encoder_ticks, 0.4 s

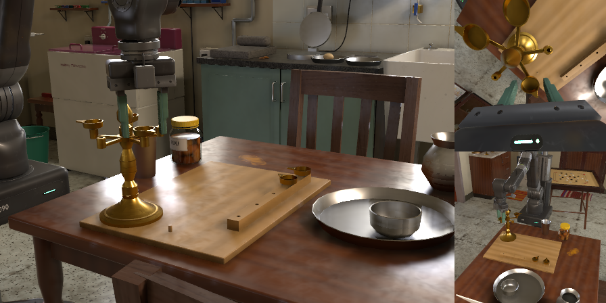R joints 0 35 71 0 73 -142, 603 -62 944, 0 0 -100, 61 79 0, 54. Torso joints 357. Base. Camera 1293 -809 1181, -55 79 -27, 83 56 -2
2044,2451,2854,2048,2884,432,54,357,0,0,2048

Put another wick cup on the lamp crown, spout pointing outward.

2018,2449,2807,2048,2934,447,54,357,0,0,2048
